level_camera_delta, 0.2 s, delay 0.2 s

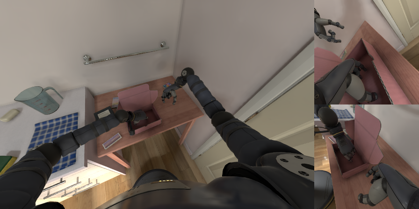R 79 557 461, 2 91 -42, -89 21 42, 37, tips 15 11 124, 15 82 126, 7 44 74, -10 40 66, -22 39 60. L -116 674 377, -11 97 21, -88 0 -47, 49, tips 18 -1 124, 15 -87 125, 6 -44 72, -10 -41 64, -21 -39 59. Base. Head -10 52. Camera 691, 0 79 62, 100 0 0

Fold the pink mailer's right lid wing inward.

R498503518479525511500t500500500i500500500m500500500r500500500l500500500 L495513501500500499496t497495500i500499500m500500500r500500499l500500500 B500500500
